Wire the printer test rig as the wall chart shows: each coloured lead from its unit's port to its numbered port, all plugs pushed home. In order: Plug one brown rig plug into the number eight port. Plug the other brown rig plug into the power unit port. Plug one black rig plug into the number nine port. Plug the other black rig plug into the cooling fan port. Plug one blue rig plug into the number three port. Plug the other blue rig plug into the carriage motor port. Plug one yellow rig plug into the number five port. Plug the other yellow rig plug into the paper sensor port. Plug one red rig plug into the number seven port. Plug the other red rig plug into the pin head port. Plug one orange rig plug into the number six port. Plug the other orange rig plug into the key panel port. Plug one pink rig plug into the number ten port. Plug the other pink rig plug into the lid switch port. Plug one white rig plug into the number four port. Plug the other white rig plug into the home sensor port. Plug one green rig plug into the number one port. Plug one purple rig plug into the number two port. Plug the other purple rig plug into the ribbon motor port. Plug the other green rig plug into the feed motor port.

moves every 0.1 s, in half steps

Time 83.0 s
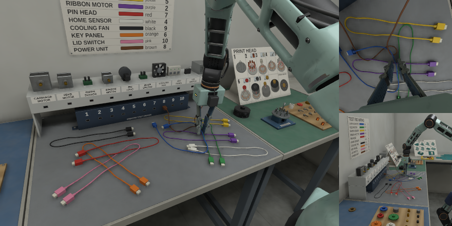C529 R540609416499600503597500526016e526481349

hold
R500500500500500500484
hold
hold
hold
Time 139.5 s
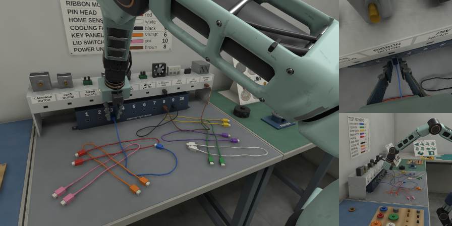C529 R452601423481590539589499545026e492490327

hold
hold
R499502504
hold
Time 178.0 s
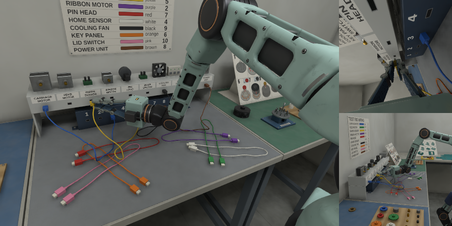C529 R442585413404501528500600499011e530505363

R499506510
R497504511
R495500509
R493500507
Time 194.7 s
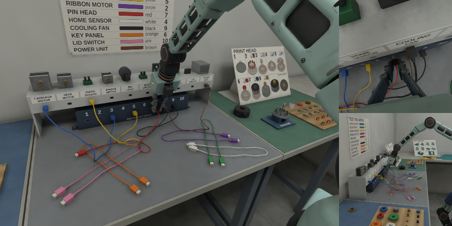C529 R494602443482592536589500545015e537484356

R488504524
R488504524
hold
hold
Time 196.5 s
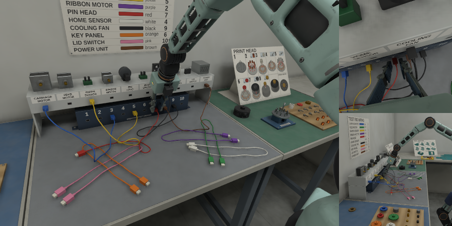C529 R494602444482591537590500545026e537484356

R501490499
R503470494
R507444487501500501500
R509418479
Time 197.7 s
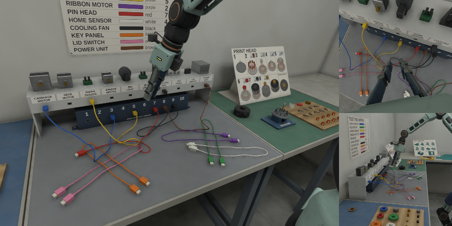C529 R487573413467593515541500591026e557462342

R435500435496438496500
R431506439498440496500
R422510439498440496500
R418514444500442494500
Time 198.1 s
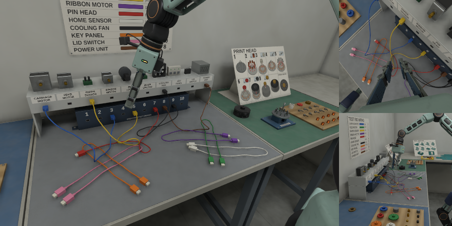C529 R472574400467594499496500600026e554467347

R414518445500444494500
R413524447501446496500
R411530451501446496500e438558530
R411538457501450496500
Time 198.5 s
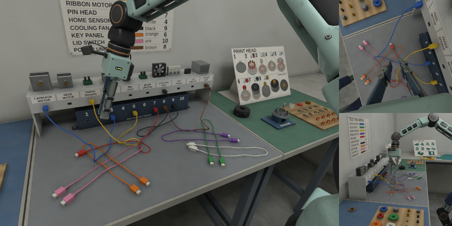C529 R452579389474596487456500590026e541478353

R421544463501458499500
R437548470501466499500
R461544482501480499500
R479540491501492501500
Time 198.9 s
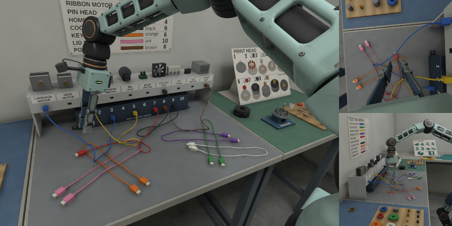C529 R440589383479596482437501578026e527491356

R491526497
R497510500
R500502500500500500500
R500500500
hold
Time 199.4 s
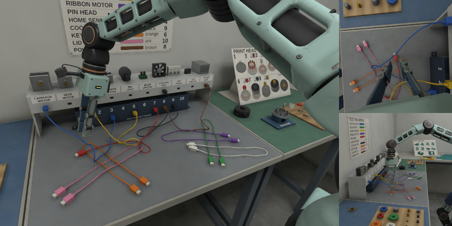C529 R440592383479596482437500578026e526492356

hold
R499480499
R497460494
R493448485
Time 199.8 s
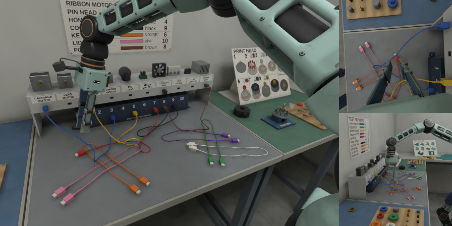C529 R439586382479596482437500578026e527490355

R484446473
R471456461
R464472454
R459498456
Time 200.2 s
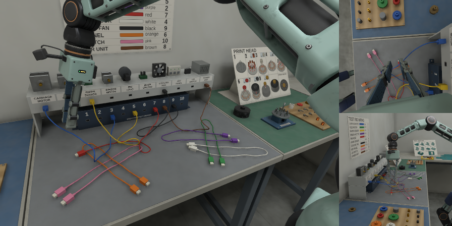C529 R432578374479596483437500578026e524485351

R460524458
R467546468
R478558479
R489566492
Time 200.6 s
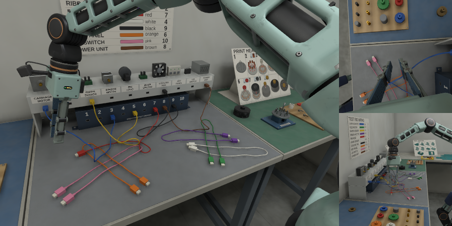C529 R426589368479596482437501578026e518489350

R494568500
R507562515
R519548526
R531526540
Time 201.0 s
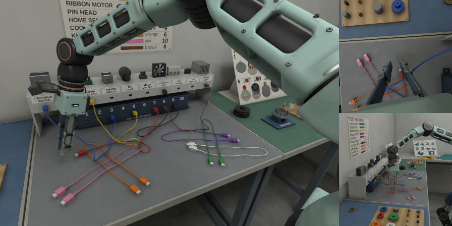C529 R428601371479596482437501578026e516496353

R536510546
R532500539
R523500525
R512500514
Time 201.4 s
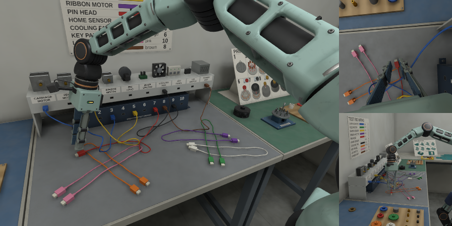C529 R435601379478596482437500578026e521497356

hold
hold
hold
hold
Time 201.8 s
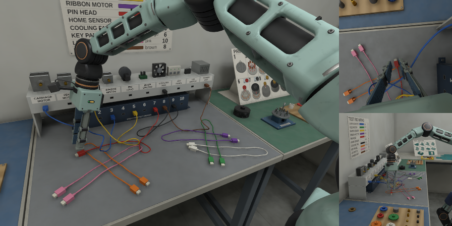C529 R435601379479596482437500578026e521497356

R497508497500504500500
R494520494500506500500
R497528494e497516506
R500532497
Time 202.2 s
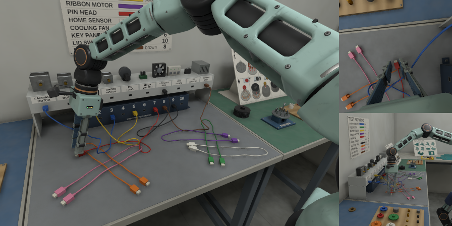C529 R434606378478596483439501579026e520499356

R500526500
R499518501
R506510506
R511502508
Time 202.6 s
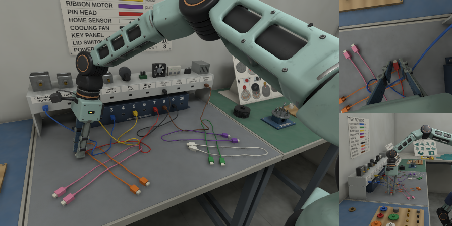C529 R435609379478596483439500580026e520502357

R513500510
R511500508
hold
R503498503
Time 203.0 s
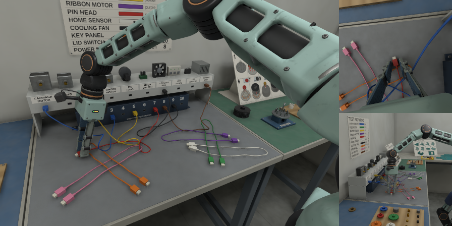C529 R437609380478596483439500579026e522501358

hold
hold
hold
R500500500507500493500
R500498500511498486500
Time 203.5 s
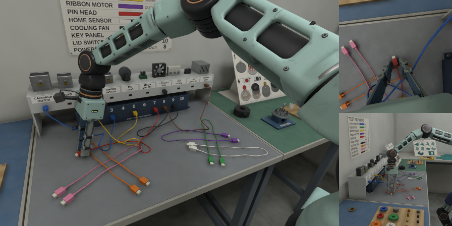C529 R437609381482597486439500579026e521500357

R496496496512496484500
R497498500512496484500
R497498500512496484500
R497498497514496483500
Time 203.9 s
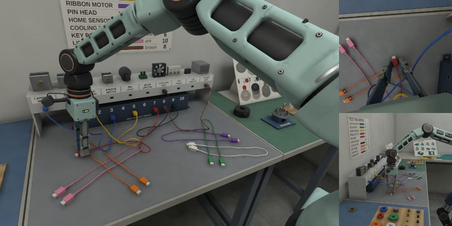C529 R436609380494600494437501577026e512499352

R498498496514498483500
R497496497512498484500
R497498497512496484500
R497500497512496484500
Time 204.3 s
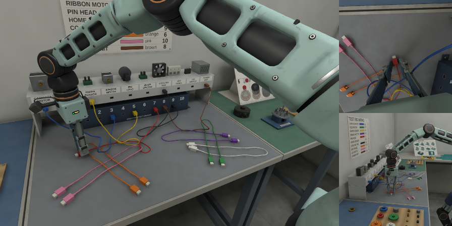C529 R436608380507600504435501576026e504499346

R497500494512496484500
R497498497514496483500
R497498497515496484500
R497498497514496486500
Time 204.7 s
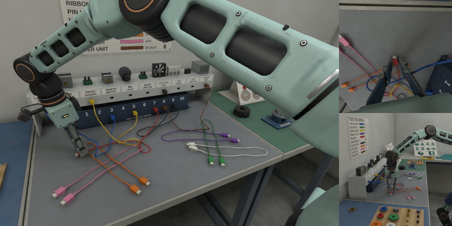C529 R435608379518597515433502574026e496501339

R500500497512498484500
R500500497511498486500
R499500499507498493500
hold
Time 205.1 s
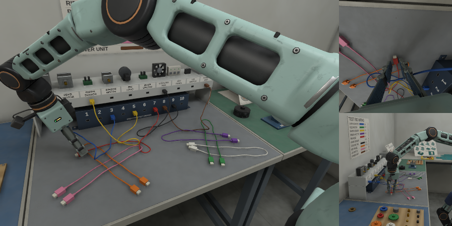C529 R435607379525594521432502573026e491504335

hold
hold
hold
R500500500496504504500
R500502500490508510500
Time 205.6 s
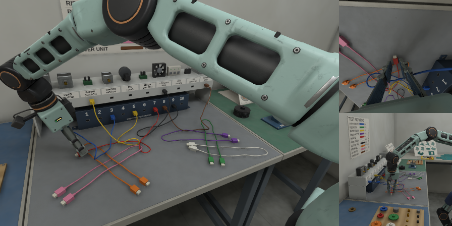C529 R435608379525595520433502574026e492504335

R500502503489510514500
R500502503489510514500
R500502503490510513500
R501504501490508513500
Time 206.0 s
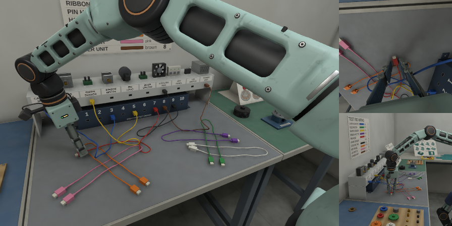C529 R435608379516598511438502579026e497502340

R500502500493504507500
hold
hold
hold
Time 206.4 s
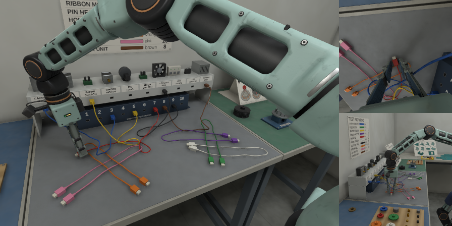C529 R435608379513599507440502580026e499502342

hold
hold
R500500500499500501500
R500500500496500507500
R500500500492500511500
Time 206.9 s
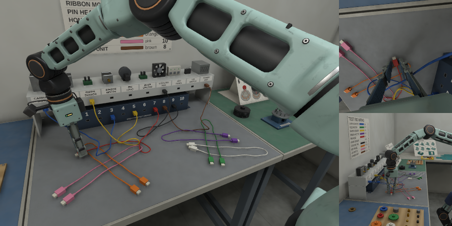C529 R435609379510599505440502580026e500501343

R501500501489498514500
R503500503489498514500
R503500503489498514500
R503502503490498516500
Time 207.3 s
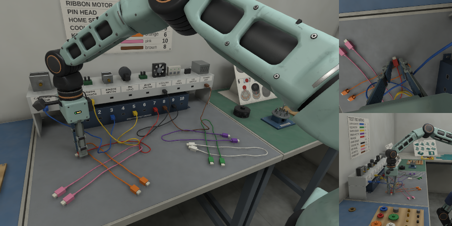C529 R436609380498600497438501579026e507499348

R503502503489498514500
R503502503489498514500
R502504504489498514500
R503502503489498514500
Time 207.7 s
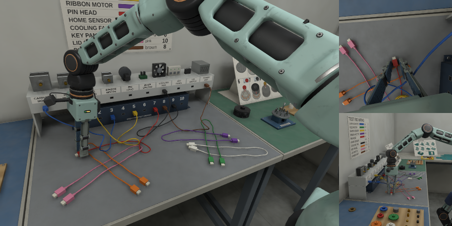C529 R436609380488599489437501578026e514499353

R501502501489498514500
R501502501490498513500
R501502501493500507500
hold
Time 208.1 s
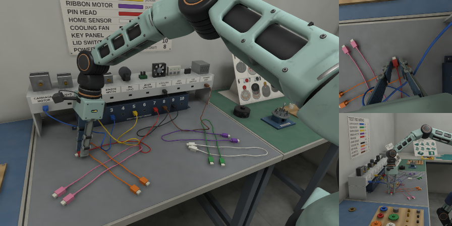C529 R436609380480597484437500577026e520501357

hold
hold
hold
R500500500500500500474
hold
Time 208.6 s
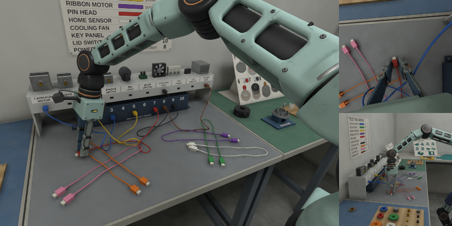C529 R436609380480597484437500577019e520501357

hold
hold
hold
hold
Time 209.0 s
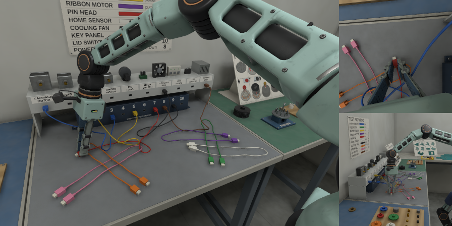C529 R436609380480597484437500577015e520501357

R500490500e507500504
R500472500e508488500
R504448504500506500500e514468494
R510428507500516500500
